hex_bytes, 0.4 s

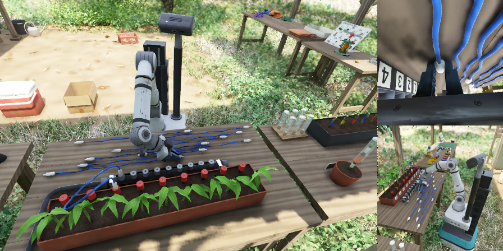R -8 710 617, 69 71 16, -23 0 97, 12. Base. Camera 726, 4 64 77, 100 -6 0

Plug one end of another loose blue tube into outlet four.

6F27F06E580187B768FF0800800800
